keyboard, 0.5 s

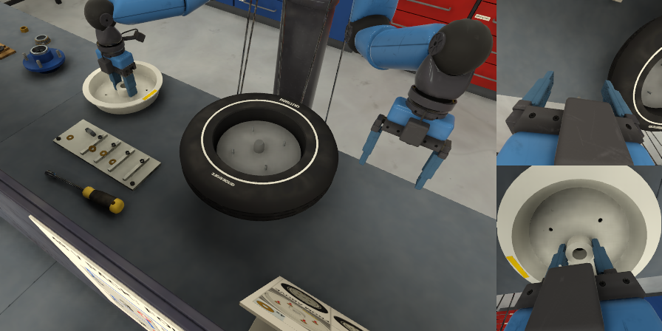R -353 610 795, 0 100 0, -85 0 53, 48. L 279 455 374, -13 97 -21, -85 0 53, 94. Base. Camera 638, 2 77 64, 100 -3 0

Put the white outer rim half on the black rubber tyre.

R> d31 r101 s23 k3 q7 j4 x10
